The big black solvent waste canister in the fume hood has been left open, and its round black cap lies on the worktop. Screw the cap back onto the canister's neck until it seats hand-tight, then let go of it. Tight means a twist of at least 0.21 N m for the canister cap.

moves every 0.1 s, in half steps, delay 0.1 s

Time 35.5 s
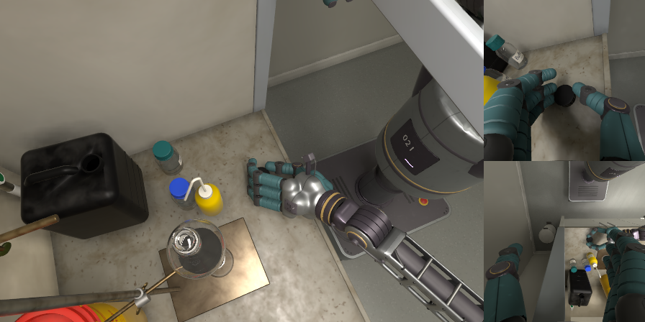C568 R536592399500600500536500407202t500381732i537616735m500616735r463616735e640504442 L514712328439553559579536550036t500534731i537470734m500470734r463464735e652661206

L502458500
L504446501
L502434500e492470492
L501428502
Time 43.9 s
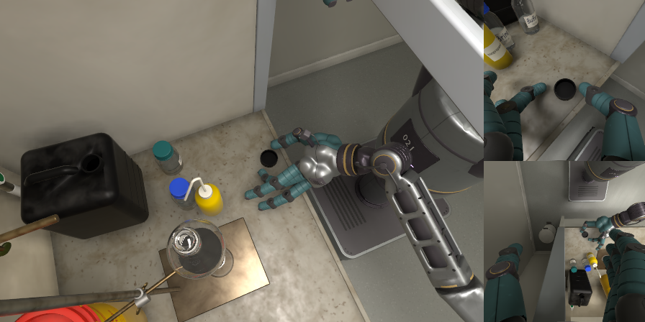C568 R537592399500600500536500407202t500381732i537616735m500616735r463616735e640504442 L522715341427562529540504592078t500550732i537346712m500443734r463347714e641684222

L499492498501500486500i500498498r500494495e456446487
L498492500499498481500i500498499r500495496e439432487
L498492500497500481500i500498499r500497498e438430491
L498494501496500483500i500499500r500500501e443440498
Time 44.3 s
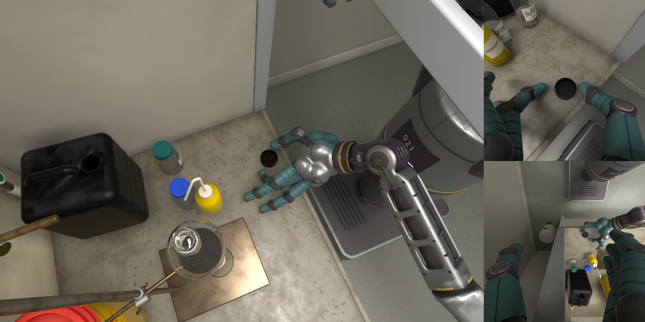C568 R536592399500600500536500407202t500381732i537616735m500616735r463616735e640504442 L522715340434570528540501592078t500550732i537343711m500443734r463342710e630672219

L500498502496500483500i500498499
L500502502i500498498r500500501
L502502500i500497498r500499499
Lr500498498
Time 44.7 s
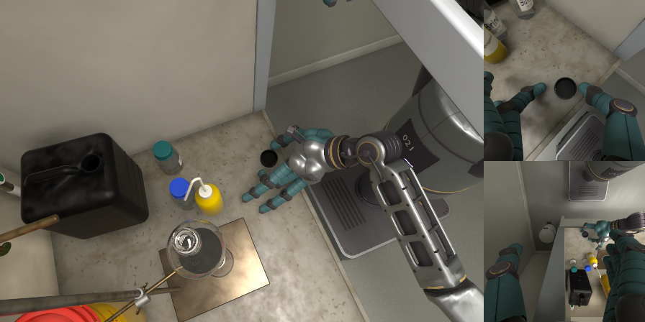C568 R536592399500600500536500407202t500381732i537616735m500616735r463616735e640504442 L521716340440575526540500592078t500549732i537341709m500443734r463341710e624666220

L502500499r500497497
Li500498498r500498499
L502500499t500500501i500497498r500501501
Lt500502500m500506500
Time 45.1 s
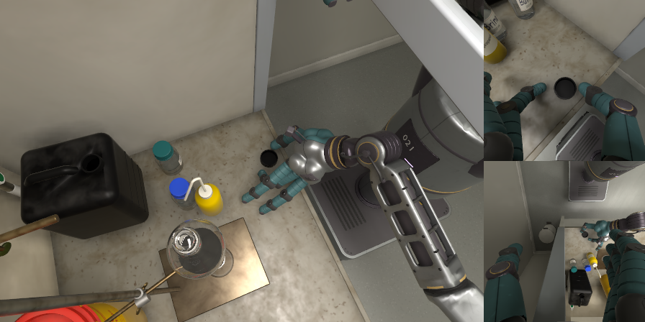C568 R537592399500600500536500407202t500381732i537616735m500616735r463616735e640504442 L521716340440575527540499592077t500549732i537338707m500443734r463339708e624666220

Lt500493500m500503501r500502502
Lm500508499r500502503
Lt500493501m500508499
Lt500493501m500508499r500499500
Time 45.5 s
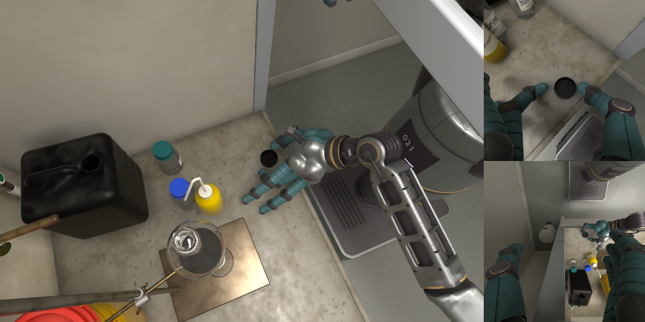C568 R537592399500600500536500407202t500381732i537616735m500616735r463616735e640504442 L522716340440575527540499592066t500545732i537336706m500451734r463339709e624666220

Lt500493500m500508498r500497497
Lt500491499m500508498
Lt500491498m500508498
Lm500508498r500498497
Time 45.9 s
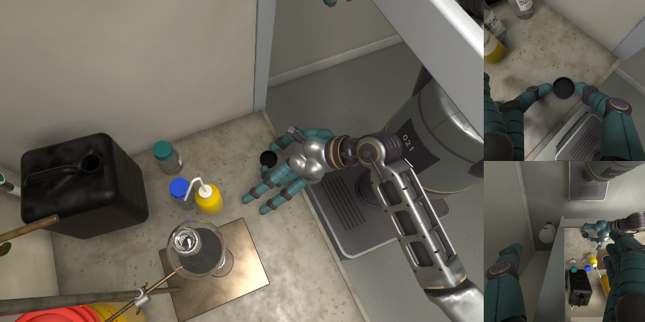C568 R536592399500600500536500407202t500381732i537616735m500616735r463616735e640504442 L522716341440575527540499592053t500540732i537336706m500459732r463336707e624666220

L500502498498500500500t500495497m500508498r500499499
Lt500498497
Lt500500498r500500501
L502500499t500502499r500501501
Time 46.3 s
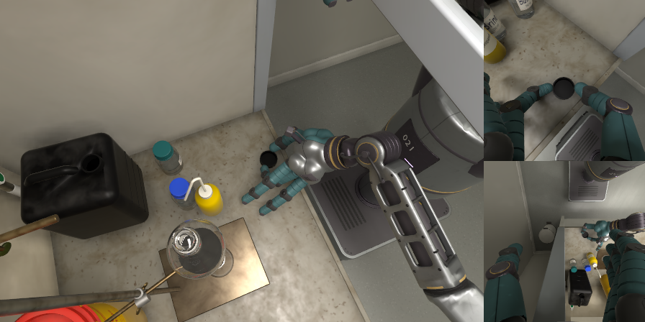C568 R536592399500600500536500407202t500381732i537616735m500616735r463616735e640504442 L521716340440576527540499592052t500540731i537336706m500460732r463335705e624666220

Lt500502501
L504496501t500502502
L502492500
L502486500t500498502
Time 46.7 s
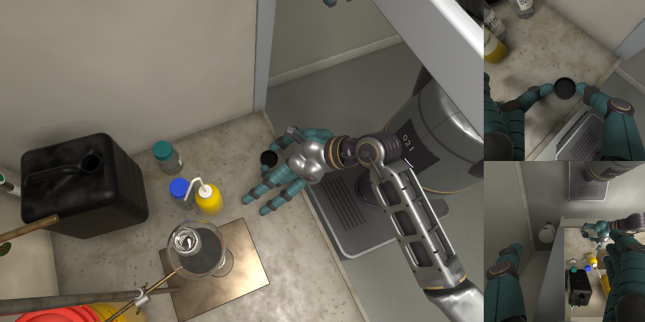C568 R537592399500600500536500407202t500381732i537616735m500616735r463616735e640504442 L521716340440576527540499592053t500544732i537336706m500463731r463336706e624665220

L502480500t500495502
L502474500t500493500
L502472500t500491499
L502480499t500492497
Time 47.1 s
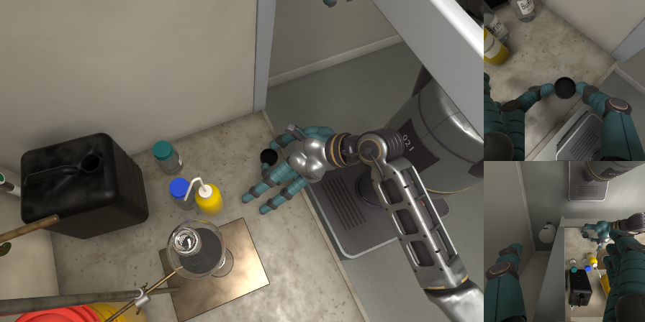C568 R537592399500600500536500407202t500381732i537616735m500616735r463616735e640504442 L521711340440576526540499592051t500542734i537336706m500462731r463336706e622663220

Lt500496497
Lt500500498
hold
L502494499501500502500
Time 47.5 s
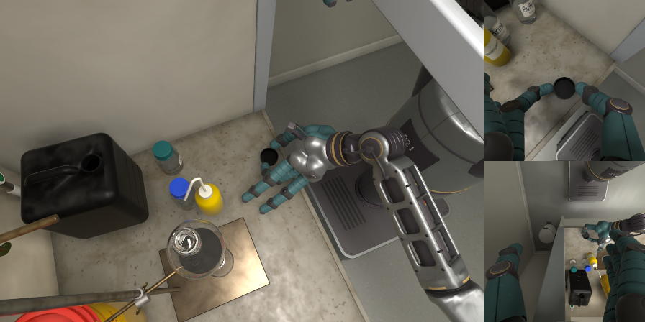C568 R536592399500600500536500407202t500381732i537616735m500616735r463616735e640504442 L521711340440576526540499592052t500542732i537336706m500462731r463336706e622662219

L500482490507502514500
L499466481512504526500t500497499
L501458473515506531500t500495499
L501456473516506533500t500494499
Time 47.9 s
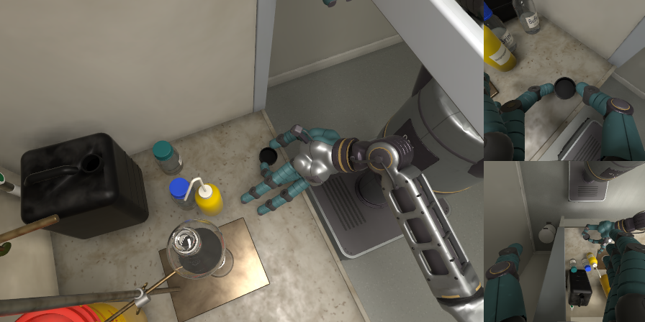C568 R537592399500600500536500407202t500381732i537616735m500616735r463616735e640504442 L521705338431565532542500591052t500543732i537336706m500462731r463336706e635667215

L499462473518506533500t500493499
L498468475518506533500t500492499
L496476474516506533500
L498482477512508536500
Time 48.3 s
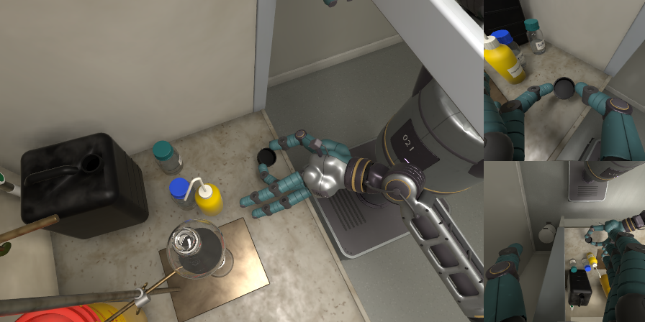C568 R537592399500600500536500407202t500381732i537616735m500616735r463616735e640504442 L519698333421544542547500589051t500540732i537336706m500461732r463336706e658677212

L500490484480518538500
L502494492444528544500e509456473
L502496500423532545500e485456478
R501498502 L501498502421532544500e492482492
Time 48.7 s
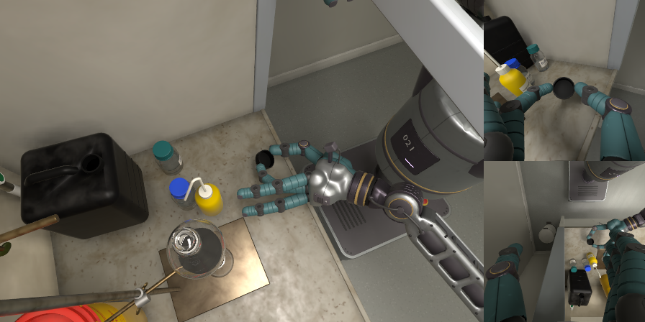C568 R536592398500600500536500407202t500381732i537616735m500616735r463616735e640504442 L519697331417534545556542572051t500540732i537336706m500460732r463336706e664674209

L502498500421532542500e496498499
R504496501 L502496499422532540500e496498499
L502496500422532540500e496500501
L502496500421532542500e498500501
